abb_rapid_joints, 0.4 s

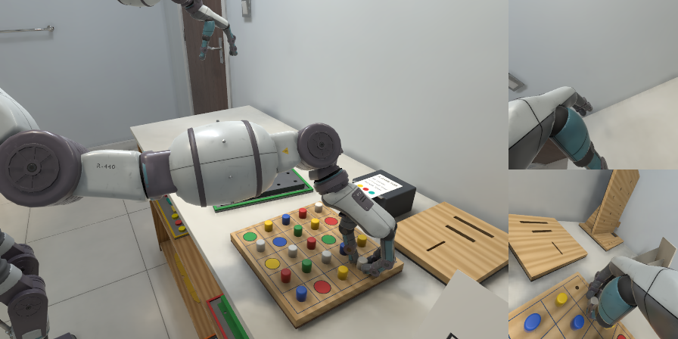R joints 36 39 8 58 0 -71 59, 640 -833 47, 0 0 -100, 19 -98 0, 9, tips 21 43 152, 34 71 154, 9 73 153. L joints 102 22 -95 76 59 -65 63, 878 -2 340, 0 0 -100, -100 0 0, 119, tips 22 14 152, 30 -130 154, 6 -130 154. Torso joints 549. Camera 174 -1078 512, 55 69 -47, 77 -64 -3
T_ROB_R: MoveAbsJ [35.9,39.2,8.1,57.8,0.2,-71.2,58.6], vmax, fine, tool0;
T_ROB_R: g_MoveTo 9.1;
T_ROB_R: Set_thumb [21.0,42.7,152.3];
T_ROB_R: Set_index [33.9,71.3,153.7];
T_ROB_R: Set_middle [9.0,73.2,153.5];
T_ROB_L: MoveAbsJ [101.6,21.8,-95.2,76.4,58.8,-65.3,63.2], vmax, fine, tool0;
T_ROB_L: g_MoveTo 119.0;
T_ROB_L: Set_thumb [21.5,13.5,151.9];
T_ROB_L: Set_index [29.9,-129.7,153.6];
T_ROB_L: Set_middle [5.8,-130.2,154.5];
Set_torso [548.8];

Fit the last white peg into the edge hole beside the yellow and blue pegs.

T_ROB_R: MoveAbsJ [36.0,39.1,8.1,57.5,0.3,-70.9,58.6], vmax, fine, tool0;
T_ROB_R: g_MoveTo 12.8;
T_ROB_R: Set_thumb [20.6,40.3,152.6];
T_ROB_R: Set_index [33.6,73.4,153.9];
T_ROB_R: Set_middle [9.1,74.2,153.5];
T_ROB_L: MoveAbsJ [101.7,21.7,-95.2,76.3,58.8,-65.4,63.2], vmax, fine, tool0;
